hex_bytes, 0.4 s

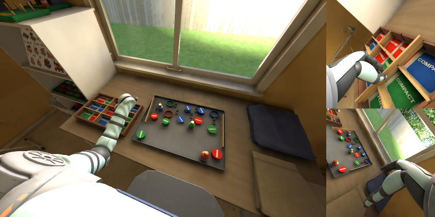R 432 223 60, 0 100 -1, -7 1 100, 81, tips 13 -10 103, 18 89 104, 3 90 105. L -297 603 459, -5 100 3, 92 6 -38, 0, tips 12 -32 104, 17 -45 105, 3 -45 105. Camera 664, -2 77 64, 100 2 0

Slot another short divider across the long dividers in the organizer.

8008008008008008000008008008008008008008008008008087FD8778027F5800FFF800800800800800800800800800
